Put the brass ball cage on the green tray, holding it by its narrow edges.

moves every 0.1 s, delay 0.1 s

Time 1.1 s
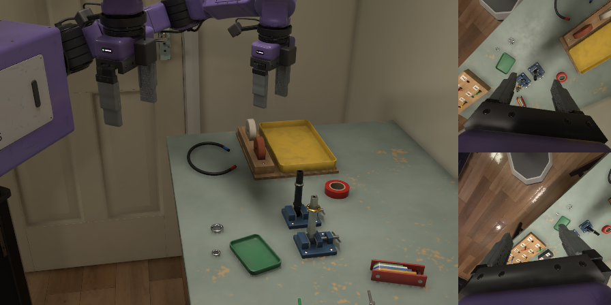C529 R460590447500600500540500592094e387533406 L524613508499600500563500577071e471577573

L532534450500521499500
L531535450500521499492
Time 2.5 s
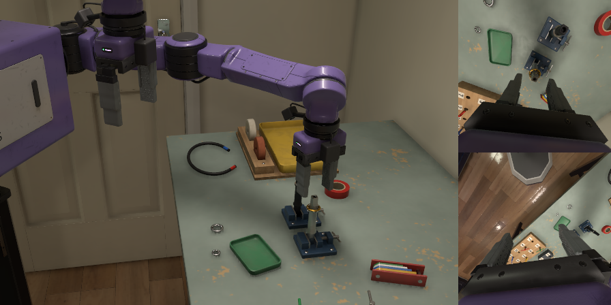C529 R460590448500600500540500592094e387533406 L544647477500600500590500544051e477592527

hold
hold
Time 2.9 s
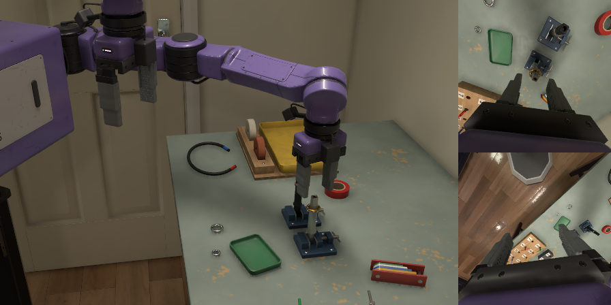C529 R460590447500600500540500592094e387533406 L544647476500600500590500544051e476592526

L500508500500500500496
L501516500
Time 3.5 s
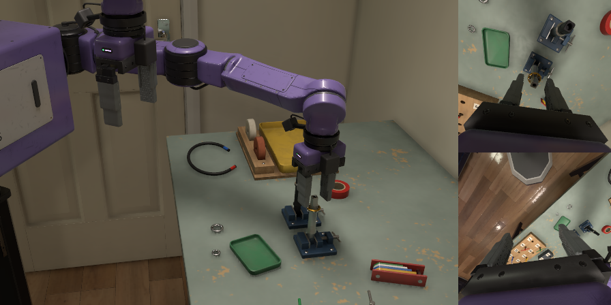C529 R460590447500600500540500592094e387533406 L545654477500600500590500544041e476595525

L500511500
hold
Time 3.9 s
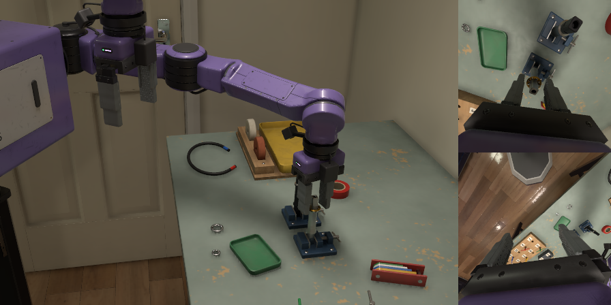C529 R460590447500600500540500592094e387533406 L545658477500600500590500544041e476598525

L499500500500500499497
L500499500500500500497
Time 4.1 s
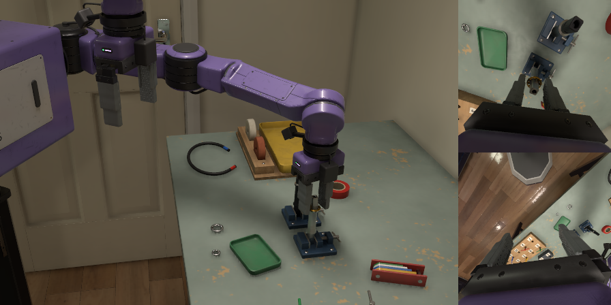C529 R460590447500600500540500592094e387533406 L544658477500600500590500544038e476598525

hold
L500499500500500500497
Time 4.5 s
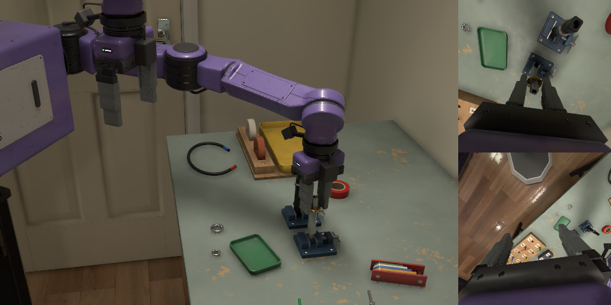C529 R460590447500600500540500592094e387533406 L545658477500600500590500544032e476598525

hold
L500500500500500500497
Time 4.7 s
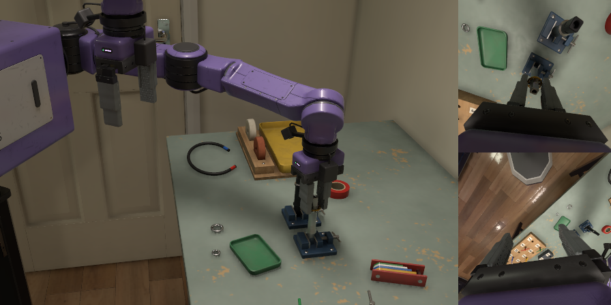C529 R460590447500600500540500592094e387533406 L545658477500600500590500544029e476598526

hold
L500500500500500500497
L500500500500500500497
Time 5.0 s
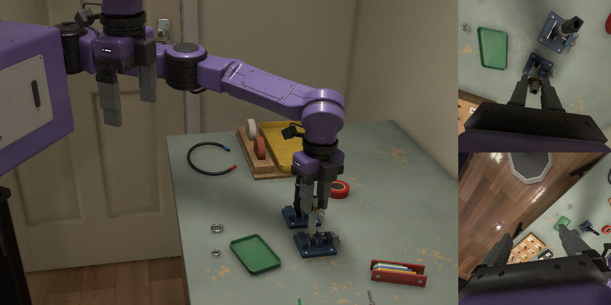C529 R460590447500600500540500592094e387533406 L544658477500600500590500544029e476598525

L500500500500500500497
L500500500500500500497
L500500500500500500497
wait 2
L500492500
L500483500
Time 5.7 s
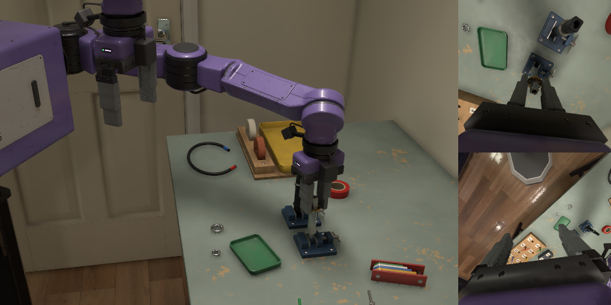C529 R460590447500600500540500592094e387533406 L545658477500600500590500544029e476598525

L499468500500500500497
L496460499
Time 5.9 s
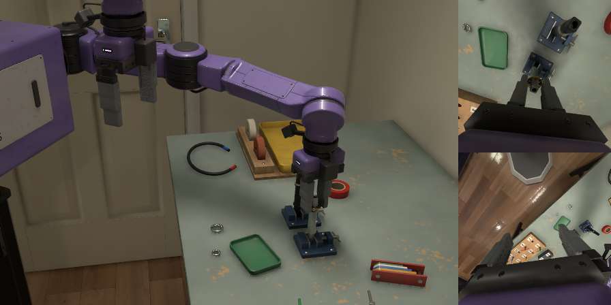C529 R460590447500600500540500592094e387533406 L545656477500600500590500544029e476597526

L482468495500500500497
L465484491
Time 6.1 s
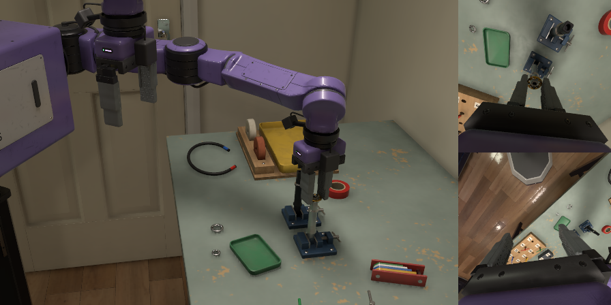C529 R460590447500600500540500592094e387533406 L544650477500600500590500544029e477594527

L450504488500500500497
L442518487
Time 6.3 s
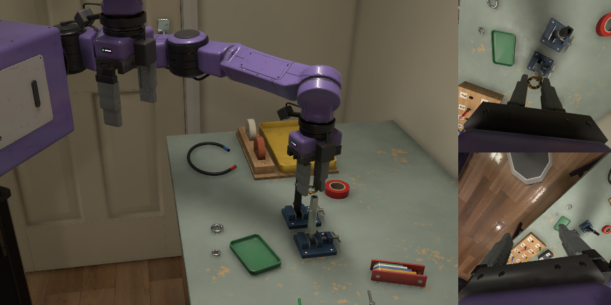C529 R460590447500600500540500592094e387533406 L540646475500600500590500544029e478591532

L441532486
L444542486
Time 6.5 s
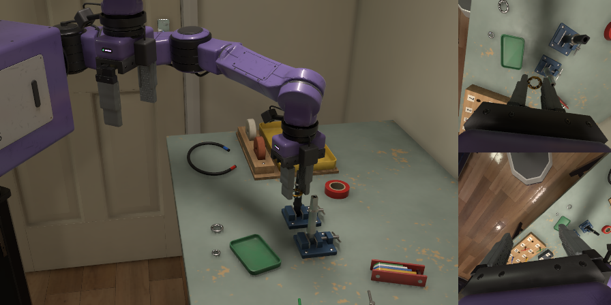C529 R460590447500600500540500592094e387533406 L532648473501600500590499544029e479592539

L456552489e499532512
L469558492
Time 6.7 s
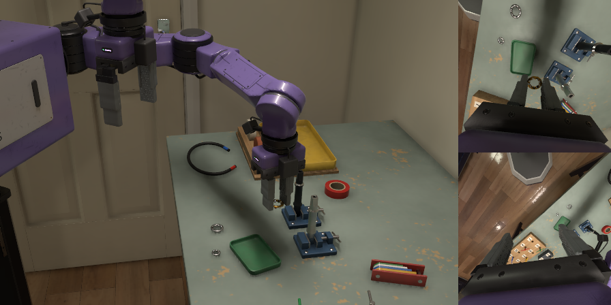C529 R460590447500600500540500592094e387533406 L522654471501600500590499544029e479595543

L483555496500500501500
L492546498
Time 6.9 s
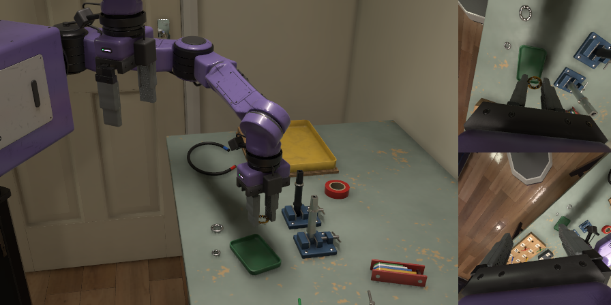C529 R460590447500600500540500592094e387533406 L516663469501600500590499544029e479601544

L497530500
L499516500
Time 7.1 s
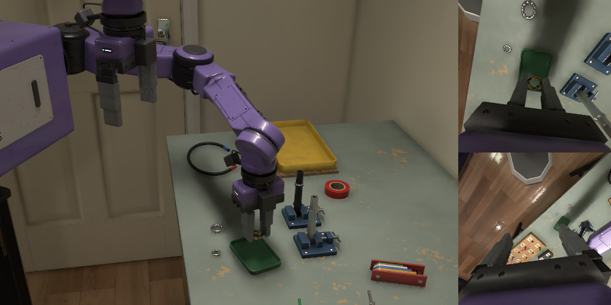C529 R460590447500600500540500592094e387533406 L514672469500600500590500544029e478605543

hold
hold
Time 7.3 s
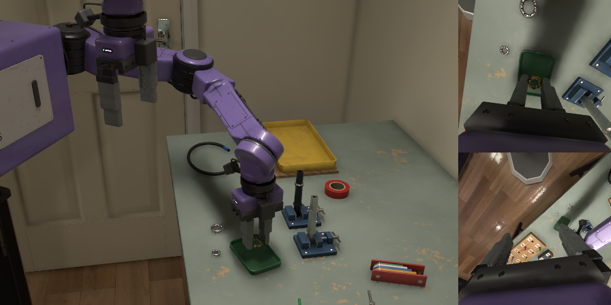C529 R460590447500600500540500592094e387533406 L514675469500600500590500544029e478607543

hold
L499509500
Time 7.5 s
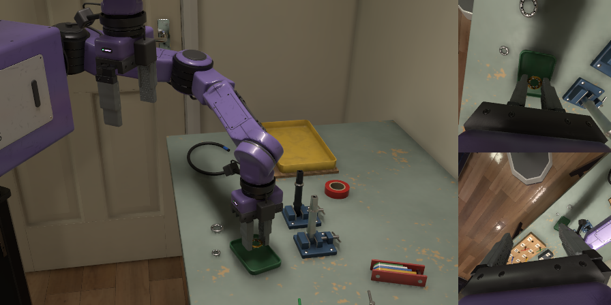C529 R460590447500600500540500592094e387533406 L514676469500600500590500544029e478607543

L499517500
L499520500
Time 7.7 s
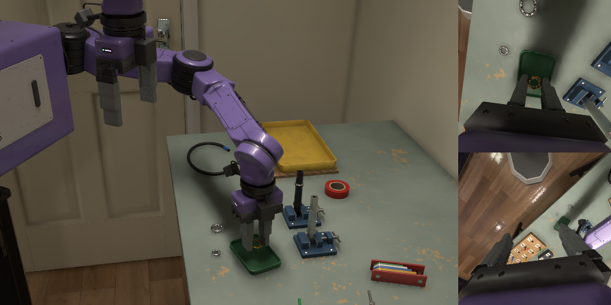C529 R460590447500600500540500592094e387533406 L514677469500600500590500544029e478608543

L500517500
L500510500
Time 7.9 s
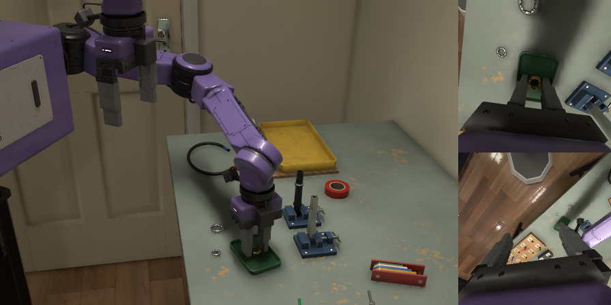C529 R460590447500600500540500592094e387533406 L514680469500600500590500544029e477609543

L500505500
hold
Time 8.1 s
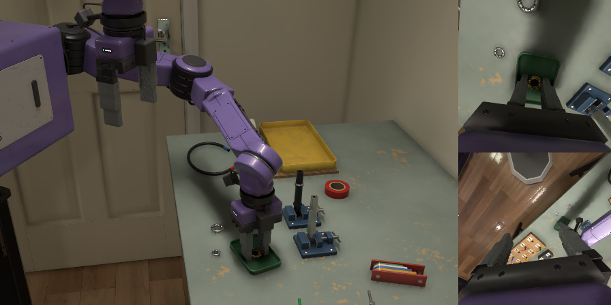C529 R460590447500600500540500592094e387533406 L514682469500600500590500544029e477610542

hold
hold
L500500500500500500510
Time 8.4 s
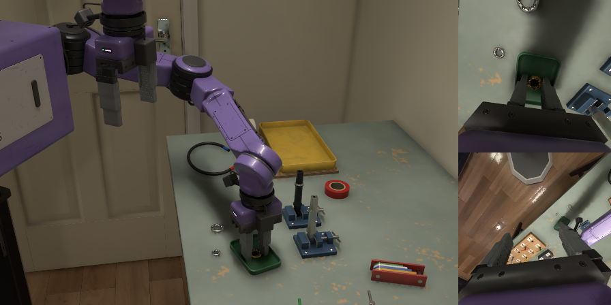C529 R460590447500600500540500592094e387533406 L514682469500600500590500544029e477611542

L500500500500500500508
hold
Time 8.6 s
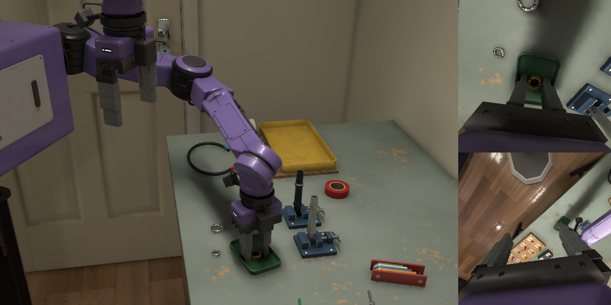C529 R460590447500600500540500592094e387533406 L514682469500600500590500544039e477611542

hold
L500493500
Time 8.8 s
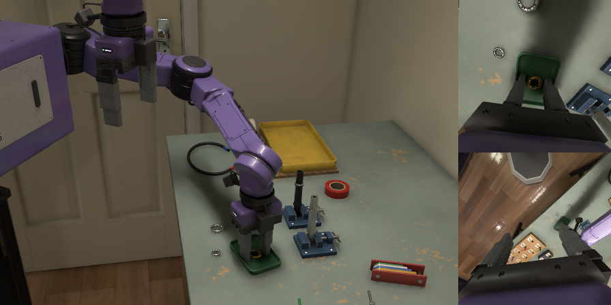C529 R460590447500600500540500592094e387533406 L514682469500600500590500544037e477611542

L500481500
L498465501
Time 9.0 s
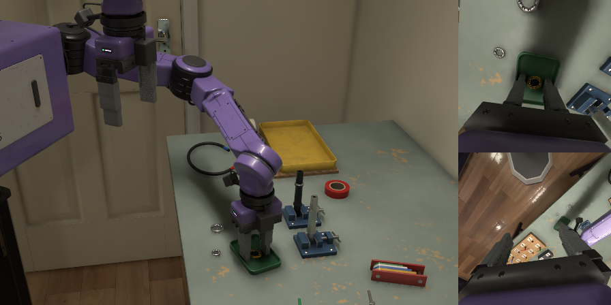C529 R460590447500600500540500592094e387533406 L514682469500600500590500544037e477611542

L494449501
L486440503
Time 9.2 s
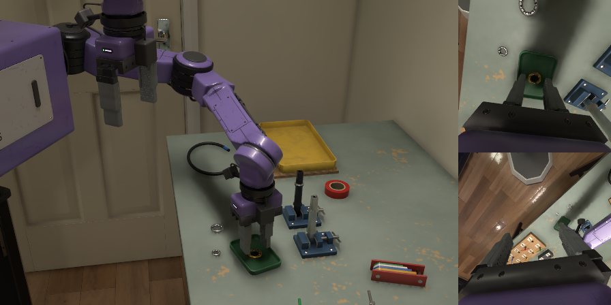C529 R460590447500600500540500592094e387533406 L514676469500600500590500544037e478608543

L477438504
L472445505
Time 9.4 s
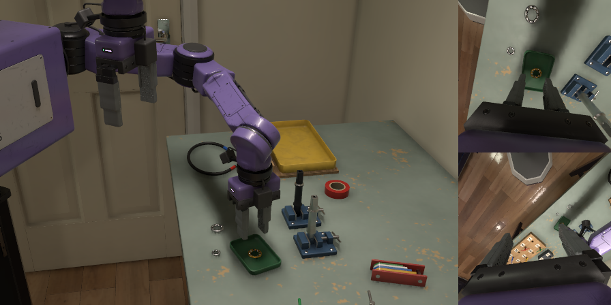C529 R460590447500600500540500592094e387533406 L512666469500600500590500544037e478604545

L473457506
L479471505
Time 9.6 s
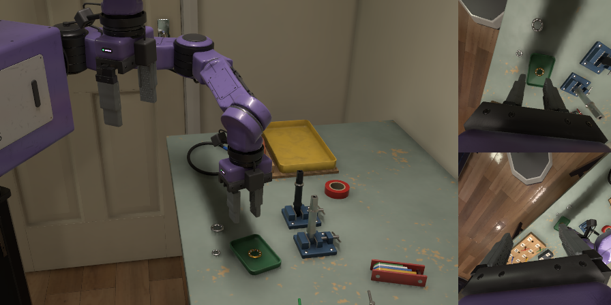C529 R460590447500600500540500592094e387533406 L507657470501600500590500544037e479599549

L488484503
hold
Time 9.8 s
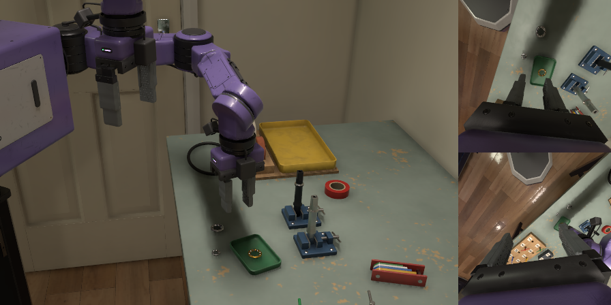C529 R460590447500600500540500592094e387533406 L504652471501600500590500544037e479596551

L498498500
hold
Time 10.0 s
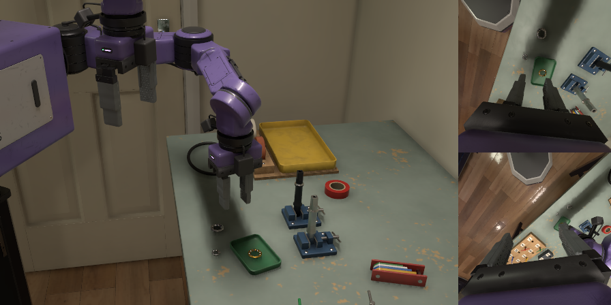C529 R460590447500600500540500592094e387533406 L503651471500600500590500544037e479596551

hold
hold
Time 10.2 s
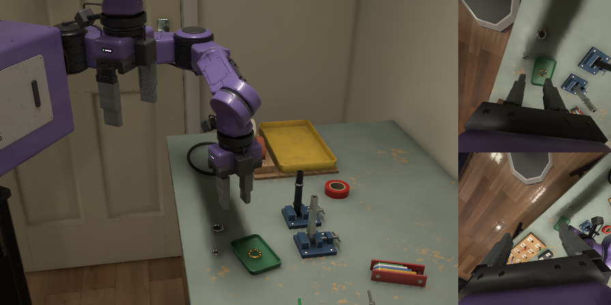C529 R460590447500600500540500592094e387533406 L503651471500600500590500544037e479595551

hold
hold
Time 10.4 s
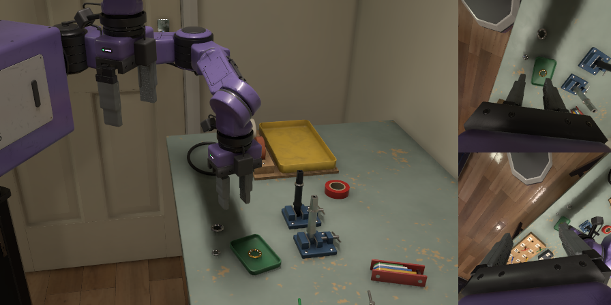C529 R460590447500600500540500592094e387533406 L503651471500600500590500544037e479595551

hold
hold
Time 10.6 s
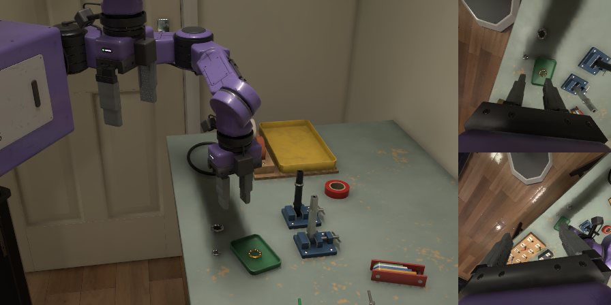C529 R460590447500600500540500592094e387533406 L503651471500600500590500544037e479595551

done
